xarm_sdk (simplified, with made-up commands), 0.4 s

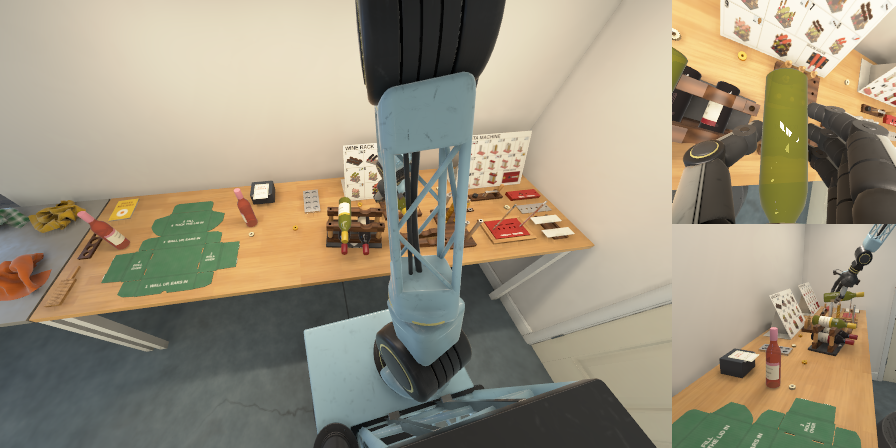R 623 -202 267, 40 -33 -85, 5 -92 38, 49, tips 0 -36 175, 30 37 179, 0 36 178, -30 29 177. Base. Camera 14 186 922, 61 -14 -78, -23 -97 0
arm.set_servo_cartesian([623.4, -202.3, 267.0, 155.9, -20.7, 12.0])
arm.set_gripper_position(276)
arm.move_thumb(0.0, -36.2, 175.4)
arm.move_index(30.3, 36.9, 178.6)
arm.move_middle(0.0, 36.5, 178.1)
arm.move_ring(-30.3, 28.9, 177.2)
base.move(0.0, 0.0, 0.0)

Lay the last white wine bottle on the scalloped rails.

arm.set_servo_cartesian([598.7, -139.4, 264.3, 170.3, -27.8, -4.3])
arm.set_gripper_position(191)
arm.move_thumb(0.0, -7.3, 166.2)
arm.move_index(30.3, 17.6, 174.0)
arm.move_middle(0.0, 18.0, 174.0)
arm.move_ring(-30.3, 20.1, 174.7)
